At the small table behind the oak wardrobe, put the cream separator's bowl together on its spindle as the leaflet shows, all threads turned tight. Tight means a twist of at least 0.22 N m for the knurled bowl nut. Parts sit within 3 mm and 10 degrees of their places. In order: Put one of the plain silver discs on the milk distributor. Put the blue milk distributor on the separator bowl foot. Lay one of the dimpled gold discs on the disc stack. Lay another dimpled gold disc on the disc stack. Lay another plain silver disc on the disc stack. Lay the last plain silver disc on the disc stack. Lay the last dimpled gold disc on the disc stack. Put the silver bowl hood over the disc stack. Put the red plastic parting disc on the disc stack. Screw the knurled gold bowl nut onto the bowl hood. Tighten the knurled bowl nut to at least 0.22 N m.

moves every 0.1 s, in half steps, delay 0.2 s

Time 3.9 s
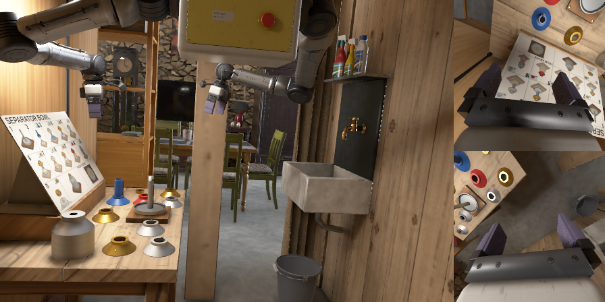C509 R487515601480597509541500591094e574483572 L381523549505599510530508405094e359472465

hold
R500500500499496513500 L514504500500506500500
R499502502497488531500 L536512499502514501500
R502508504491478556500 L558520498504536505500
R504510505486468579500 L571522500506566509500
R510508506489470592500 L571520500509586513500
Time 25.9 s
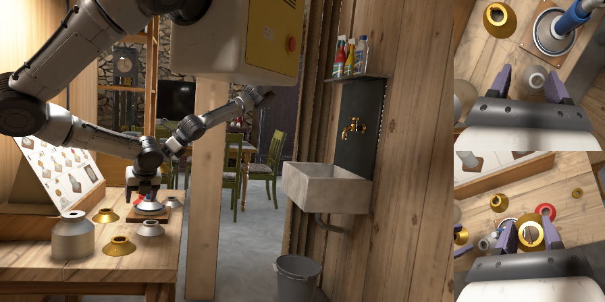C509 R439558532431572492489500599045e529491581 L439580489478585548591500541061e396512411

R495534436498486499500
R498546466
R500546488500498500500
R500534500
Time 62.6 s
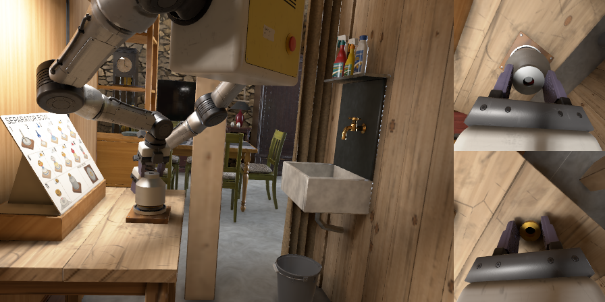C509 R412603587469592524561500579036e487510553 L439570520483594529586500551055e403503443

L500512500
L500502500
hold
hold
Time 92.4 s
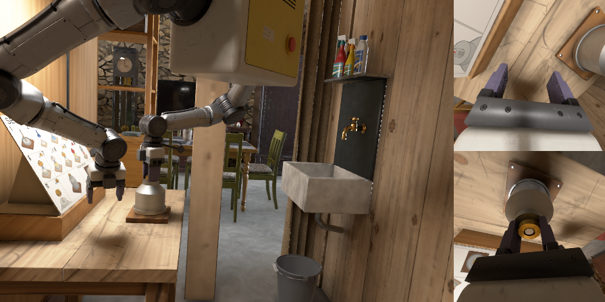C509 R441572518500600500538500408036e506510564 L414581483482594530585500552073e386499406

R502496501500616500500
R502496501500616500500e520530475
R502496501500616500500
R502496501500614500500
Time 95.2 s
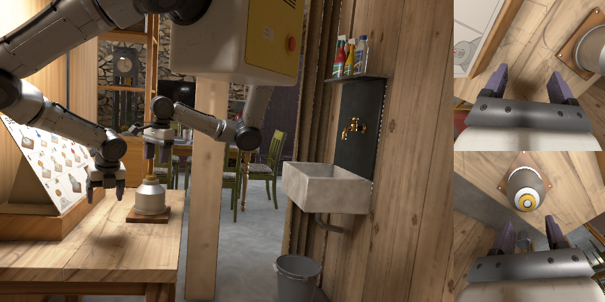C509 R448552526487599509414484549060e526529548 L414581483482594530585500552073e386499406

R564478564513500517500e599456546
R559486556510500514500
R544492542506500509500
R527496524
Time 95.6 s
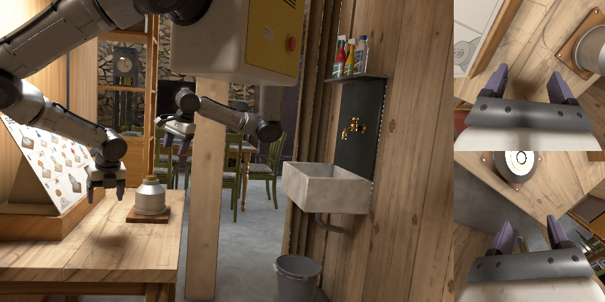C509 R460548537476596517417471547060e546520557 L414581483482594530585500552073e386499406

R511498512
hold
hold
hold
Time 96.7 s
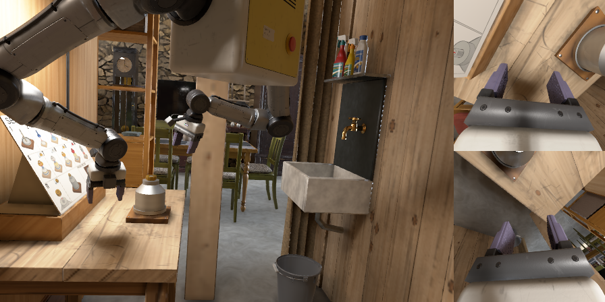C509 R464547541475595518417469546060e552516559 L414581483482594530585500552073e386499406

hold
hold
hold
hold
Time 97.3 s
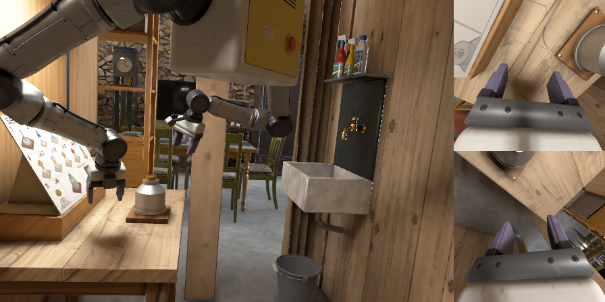C509 R464547541475595518417469546060e552516559 L414581483482594530585500552073e386499406

done
